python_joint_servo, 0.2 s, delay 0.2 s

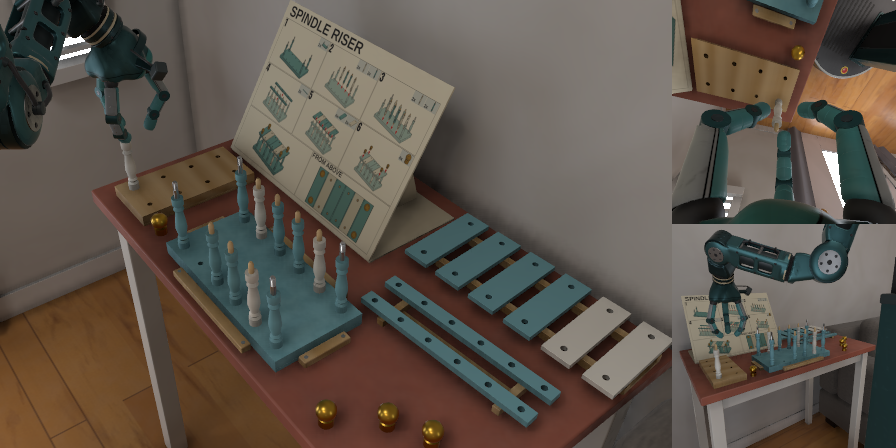R joints -63 11 96 -37 -90 -118, 313 311 168, 0 -1 -100, -100 9 0, 38, tips 0 -27 152, 24 14 153, -24 14 153. Torso joints 812. Base. Camera 114 -722 763, 38 69 -62, 88 -48 1
arm.servo_j([-1.101, 0.190, 1.673, -0.647, -1.571, -2.052])
arm.gripper.move(0.038)
arm.move_thumb(0.000, -0.027, 0.152)
arm.move_index(0.024, 0.014, 0.153)
arm.move_middle(-0.024, 0.014, 0.153)
torso.move(0.812)
base.move(0.000, 0.000, 0.000)

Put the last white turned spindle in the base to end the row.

arm.servo_j([-1.154, 0.264, 1.497, -0.638, -1.469, -1.998])
arm.move_index(0.023, 0.013, 0.153)
arm.move_middle(-0.023, 0.013, 0.153)
